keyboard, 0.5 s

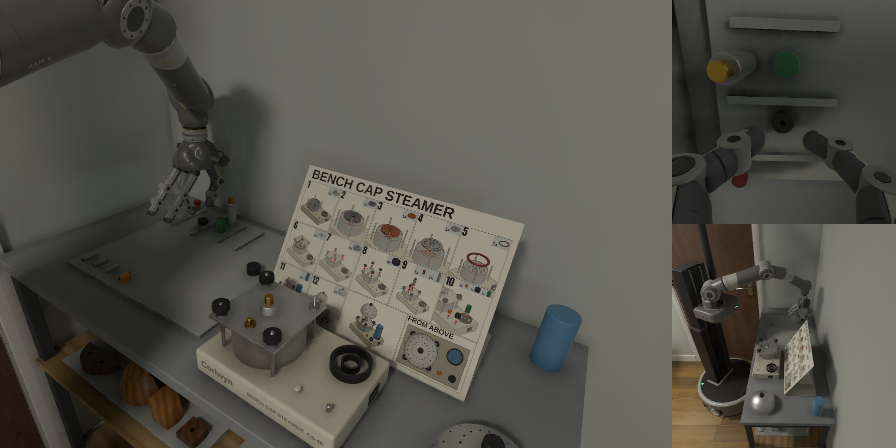R -330 470 995, -1 100 -1, -52 -1 -85, 36, tips 0 -30 176, 30 124 157, 0 29 178, -30 125 157. Base. Camera 1342, 3 45 89, 100 -7 0

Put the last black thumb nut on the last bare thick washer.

> d1 f8 w1
